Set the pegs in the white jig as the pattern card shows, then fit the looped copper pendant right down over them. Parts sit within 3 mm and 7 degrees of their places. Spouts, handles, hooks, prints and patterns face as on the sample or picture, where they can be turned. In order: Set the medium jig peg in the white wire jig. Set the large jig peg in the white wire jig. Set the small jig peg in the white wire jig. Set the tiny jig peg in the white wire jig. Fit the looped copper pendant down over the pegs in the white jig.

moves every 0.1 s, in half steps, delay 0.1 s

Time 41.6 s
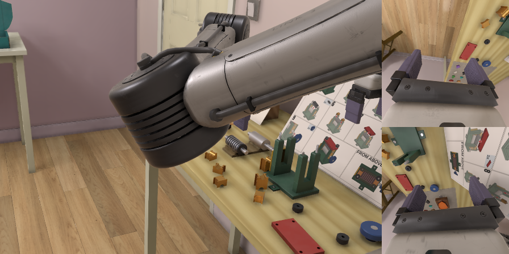C523 R611581474500600500590500544094e675562432 L517575430500600500590500544094e497535351

hold
B501500505
B503500518
B505500535
B507500551
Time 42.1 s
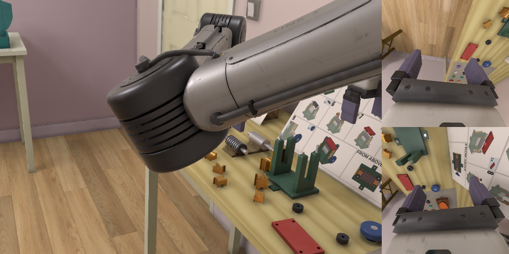C523 R606581474500600500588500547094e673562433 L514575427500600500588500547094e497535349

B509499562
B510499568
B510499568
B509498562
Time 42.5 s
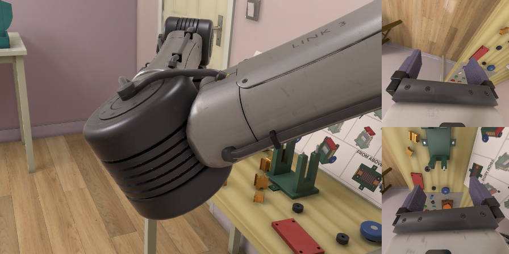C523 R581581471500600500578500562094e655562442 L499575408500600500578500562094e496535330

B507498551
B505499536
B503500518
B502499505
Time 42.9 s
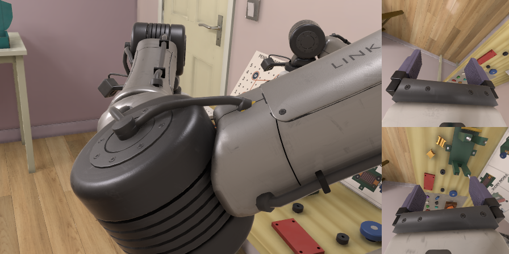C523 R563581466500600500569500572094e639562448 L490575392500600500569500572094e499535312

B505498499
B511496499
B518494499
B524491500
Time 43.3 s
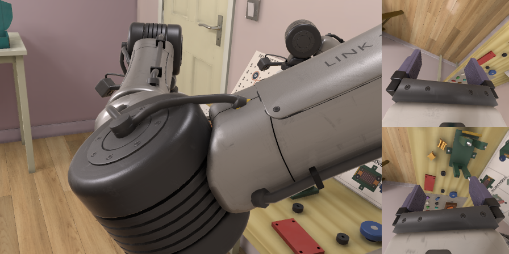C523 R561581468500600500569500572094e637562450 L489575395500600500569500572094e498535313

B529489500
B533488500
B538486500
B543484500
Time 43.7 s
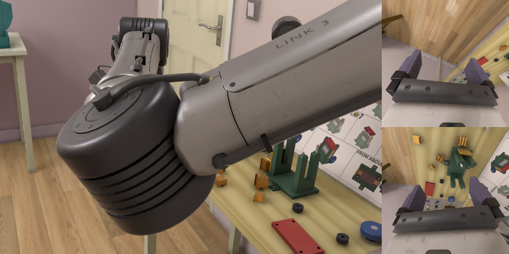C523 R556581481500600500569500572094e631562461 L483575407500600500569500572094e492535325

B548483500
B552481500
B556480500
B559479500
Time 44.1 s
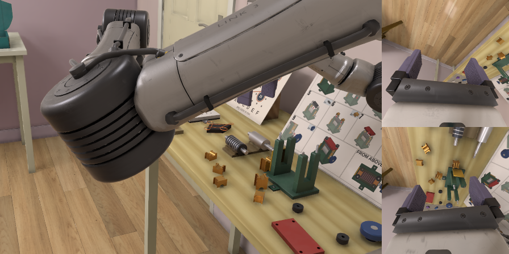C523 R546581500500600500569500572094e622562480 L474575427500600500569500572094e483535343

B562477500
B565476500
B567476500
B569475500
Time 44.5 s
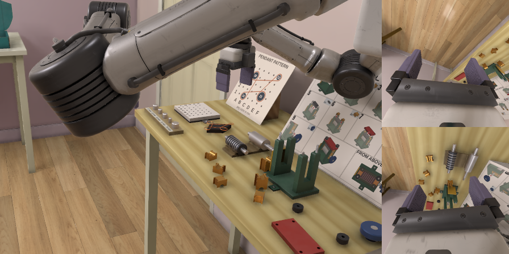C523 R534581526500600500569500572094e610562505 L461575453500600500569500572094e471535368

B570474500
B571474500
B572474500
B572474500
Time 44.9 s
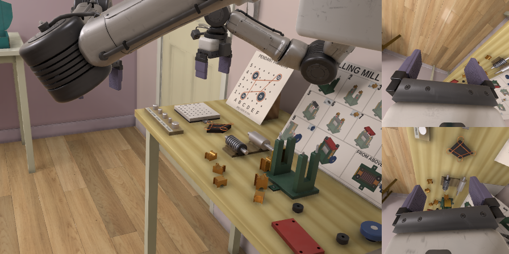C523 R520581554500600500569500572094e596562533 L447575481500600500569500572094e457535396

B571474500
B570475500
B570475500
B568475499
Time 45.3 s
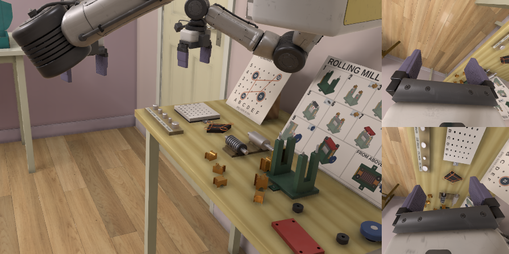C523 R505581583500600500569500572094e582562562 L433575509500600500569500572094e443535425

B565476499
B563478500
B560479500
B556479500
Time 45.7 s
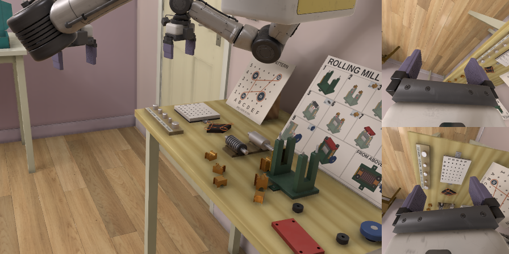C523 R493581609500600500569500572094e569562588 L420575536500600500569500572094e430535452

B553480500
B549483500
B545484500
B539485500
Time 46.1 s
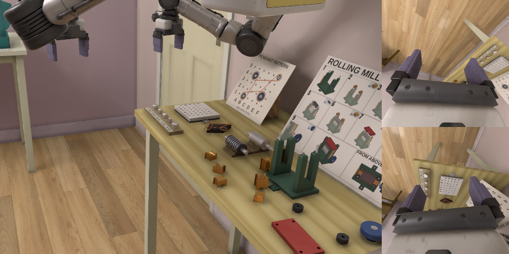C523 R482581630500600500569500572094e558562610 L410575557500600500569500572094e419535473

B534487500
B530490500
B525492500
B519493500
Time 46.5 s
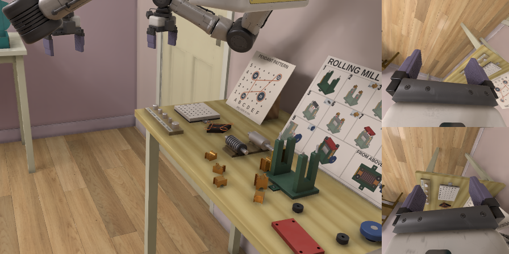C523 R476581643500600500569500572094e551562624 L403575570500600500569500572094e412535488

B513495500
B507497500
hold
hold
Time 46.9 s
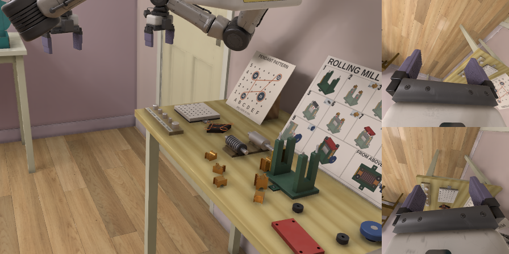C523 R474581648500600500569500572094e549562630 L401575575500600500569500572094e409535494

hold
hold
hold
E498506
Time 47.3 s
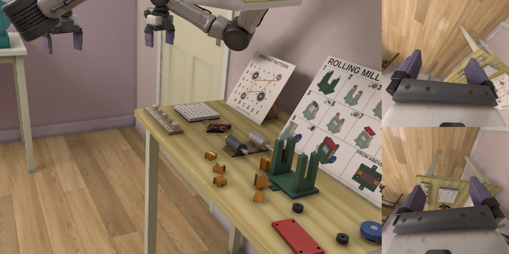C523 R474581648500600500569500572094e549562630 L401575575500600500569500572094e409535493

E490527
E479557
E469584
E466594
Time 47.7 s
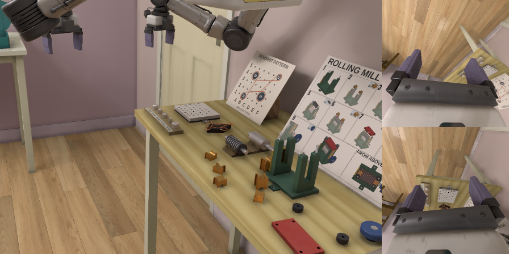C523 R474581648500600500569500572094e549562630 L401575575500600500569500572094e409535494

E471581
hold
hold
hold
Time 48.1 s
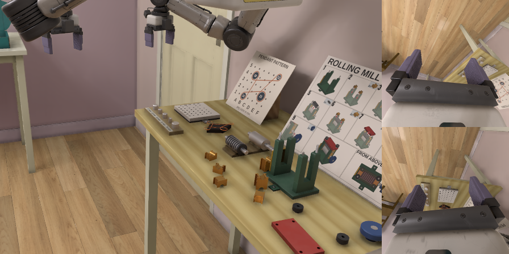C523 R474581648500600500569500572094e549562630 L401575575500600500569500572094e409535494

hold
hold
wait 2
L516506499500502500460
L532512498500504500460
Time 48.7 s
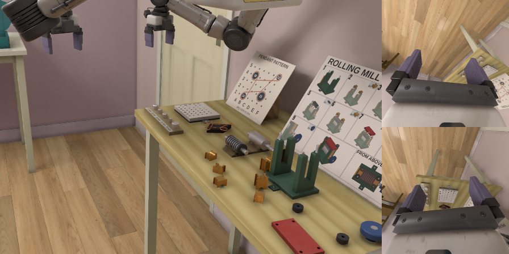C523 R474581648500600500569500572094e549562630 L401575575500600500569500572094e409535494

L555520498500506500460
L571526497500508500460
L587534496500510500460
L594536495500512500460
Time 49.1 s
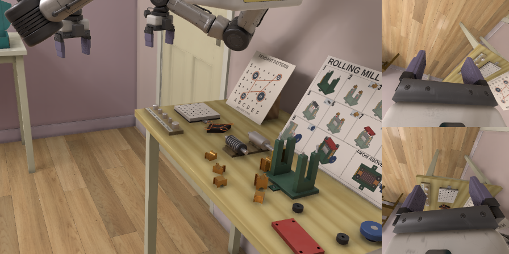C523 R474581648500600500569500572094e549562630 L412579574500600500572500569073e412538493

L598536495500512500465
L598536495500512500500
L597536494500512500500
L596536496500512500500
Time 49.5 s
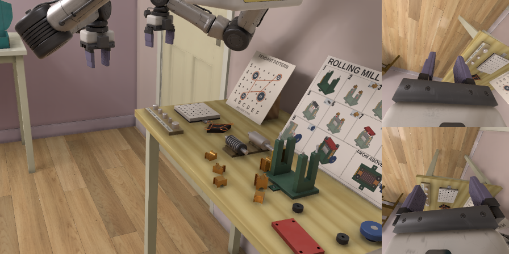C523 R474581648500600500569500572094e549562630 L432586573499600500578500563036e417545493

L598538495499510497500
L598538495499510497500
L597536494500512500500
L596536496500512500500
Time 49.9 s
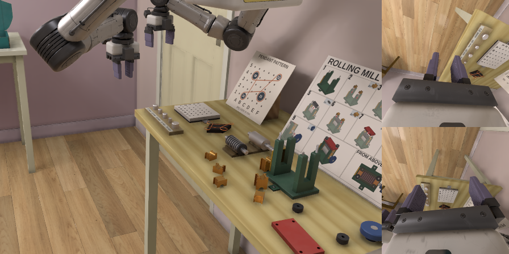C523 R474581648500600500569500572094e549562630 L452594572500600500583500556029e424553496

L597536497500512500500e540534524
L596534496500512500500e540532524
L587532496500510500500e541530520
L576528495500508500500e539526517
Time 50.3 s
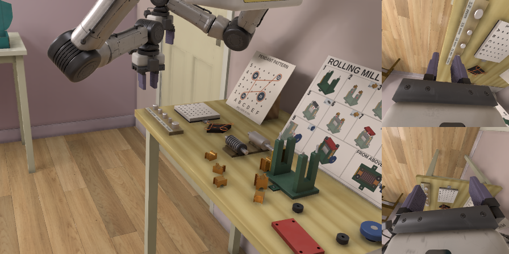C523 R474581648500600500569500572094e549562630 L473602571500600500587500549029e432561500

L557522497500506500500
L539514497500506500500
L519506498
hold
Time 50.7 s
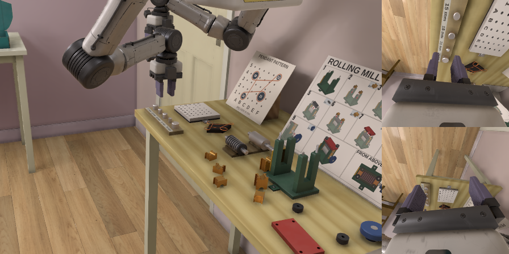C523 R474581648500600500569500572094e549562630 L485606570500600500590500544029e439565503

hold
hold
hold
L498514508
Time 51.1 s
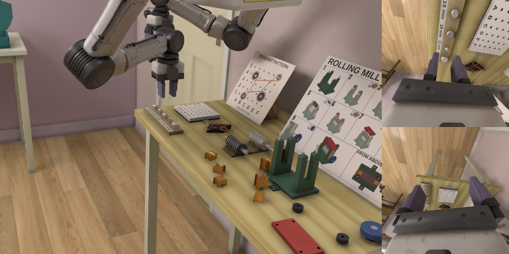C523 R474581648500600500569500572094e549562630 L486606570500600500590500544029e439565503

L497530516
L496544522
L496550527501500498500
L495546524
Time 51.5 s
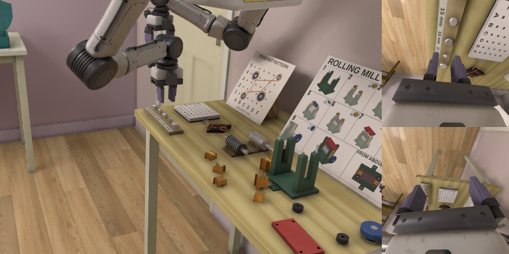C523 R474581648500600500569500572094e549562630 L485613574500600500590500544029e441566505

L496534518
L498518508
hold
hold
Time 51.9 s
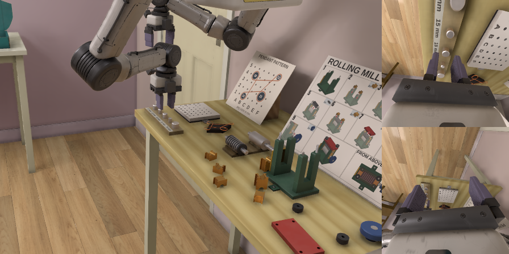C523 R474581648500600500569500572094e549562630 L485620577500600500590500544029e443567507

hold
L499516502
L499534502
L502542501
L502536501
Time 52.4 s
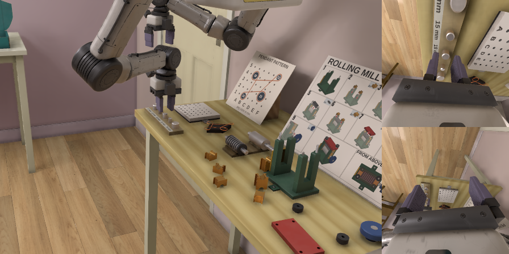C523 R474581648500600500569500572094e549562630 L485623577500600500590500544029e444567507

L500522500
L500508500
hold
L500500500500500500471
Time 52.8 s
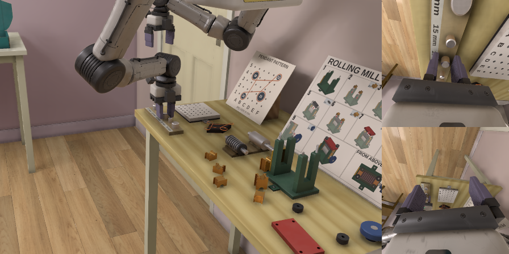C523 R474581648500600500569500572094e549562630 L485628577500600500590500544029e446568507

hold
hold
hold
hold
hold
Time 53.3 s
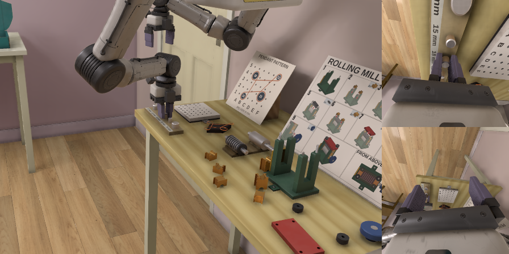C523 R474581648500600500569500572094e549562630 L485628577500600500590500544016e446568507

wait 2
L500482500
L503464504
L516458517e497496523
L533462532e513500542
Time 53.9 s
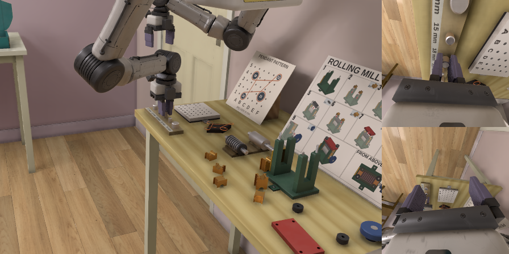C523 R474581648500600500569500572094e549562630 L485624577500600500590500544015e445568507

L556476554e536506562
L570494570e558508577
L579502579e569506585
L578504576e571502582
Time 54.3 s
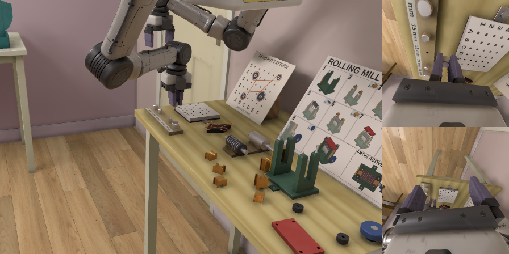C523 R474581648500600500569500572094e549562630 L495619588500600500590500544015e451569519

L572502571e567496573
L563504562
L543510544
L524516523
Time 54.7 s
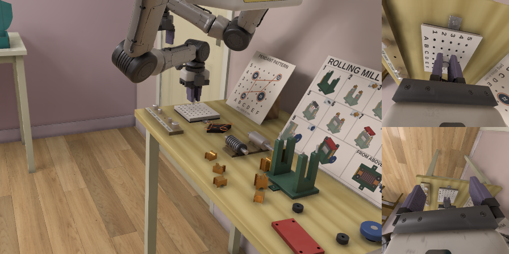C523 R474581648500600500569500572094e549562630 L510620603500600500590500544015e466568534

L509512509
hold
L500500500
hold
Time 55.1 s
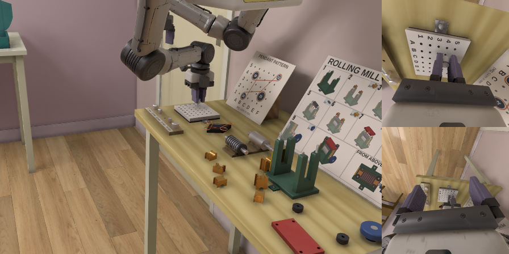C523 R474581648500600500569500572094e549562630 L514622606500600500590500544015e470568537

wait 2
L500506500
L502512501
L502514501
L500514500
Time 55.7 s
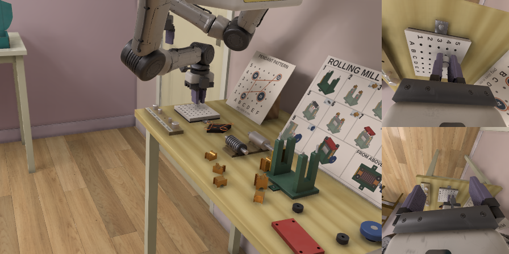C523 R474581648500600500569500572094e549562630 L514624606500600500590500544015e470568537

L498514499
L500514500
hold
hold
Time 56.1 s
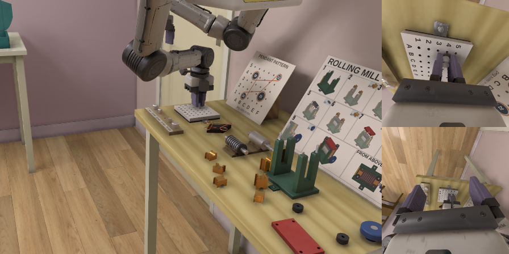C523 R474581648500600500569500572094e549562630 L514627606500600500590500544015e471568537

hold
L498502499500500500511
hold
hold
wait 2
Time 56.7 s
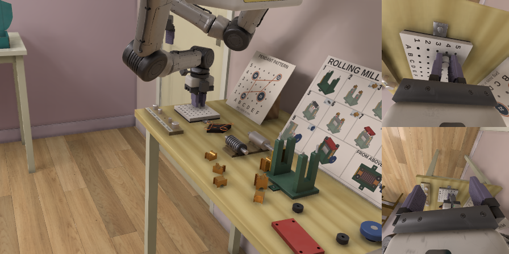C523 R474581648500600500569500572094e549562630 L514627606500600500590500544021e471568537

hold
hold
hold
L502484501
L498468499500500500506
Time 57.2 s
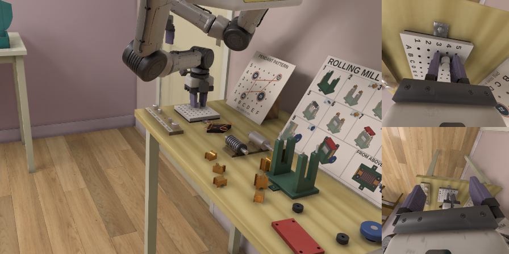C523 R474581648500600500569500572094e549562630 L514627606500600500590500544026e471568537

L478460496
L452464490
L424480483
L406498478e432492467
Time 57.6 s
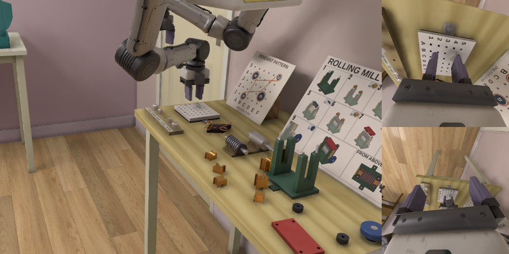C523 R474581648500600500569500572094e549562630 L507619604501600500590499544032e466568535

L399510475e429490463
L400510477
L410508480
L422508482
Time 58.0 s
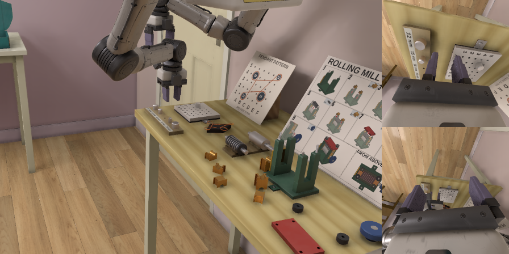C523 R474581648500600500569500572094e549562630 L486621599500600500590500544032e452566527

L440506486
L458504490
L479502497
hold
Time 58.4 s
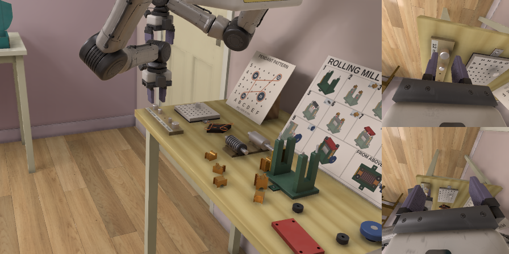C523 R474581648500600500569500572094e549562630 L475622597500600500590500544032e445564522

hold
hold
hold
L500512500
L502526501
